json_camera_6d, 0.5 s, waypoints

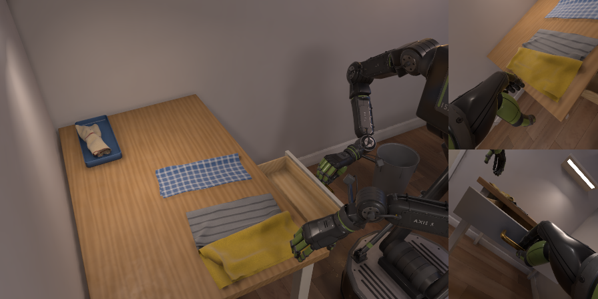R 383 126 1400, -51 82 24, -69 -23 -69, 6, tips 16 37 124, 19 57 126, 5 57 125, -12 55 122, -27 52 110. L 239 261 990, 4 73 69, 100 -4 -2, 70, tips 15 -4 124, 21 -89 125, 4 -89 125, -13 -90 122, -28 -90 109. Base. Camera 1672, -4 -80 -60
{"right": {"position": [0.383, 0.126, 1.400], "rotation": [0.511, 0.518, -0.686, -0.689, -0.230, -0.687], "gripper": 0.006, "thumb": [0.016, 0.037, 0.124], "index": [0.019, 0.057, 0.126], "middle": [0.005, 0.057, 0.125], "ring": [-0.012, 0.055, 0.122], "little": [-0.027, 0.052, 0.110]}, "left": {"position": [0.239, 0.261, 0.990], "rotation": [-0.014, -0.686, 0.728, 0.999, -0.042, -0.020], "gripper": 0.070, "thumb": [0.015, -0.004, 0.124], "index": [0.021, -0.089, 0.125], "middle": [0.004, -0.089, 0.125], "ring": [-0.013, -0.090, 0.122], "little": [-0.028, -0.090, 0.109]}, "base": [0.000, 0.000, 0.000]}

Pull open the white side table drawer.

{"right": {"position": [0.397, 0.122, 1.404], "rotation": [0.511, 0.515, -0.688, -0.692, -0.229, -0.685], "gripper": 0.000, "thumb": [0.019, 0.069, 0.108], "index": [0.019, 0.037, 0.117], "middle": [0.005, 0.048, 0.121], "ring": [-0.011, 0.049, 0.119], "little": [-0.027, 0.053, 0.110]}, "left": {"position": [0.239, 0.261, 0.990], "rotation": [-0.014, -0.686, 0.727, 0.999, -0.042, -0.020], "gripper": 0.070, "thumb": [0.015, -0.005, 0.124], "index": [0.021, -0.090, 0.125], "middle": [0.004, -0.090, 0.125], "ring": [-0.012, -0.090, 0.122], "little": [-0.027, -0.090, 0.109]}, "base": [0.000, 0.000, 0.000]}
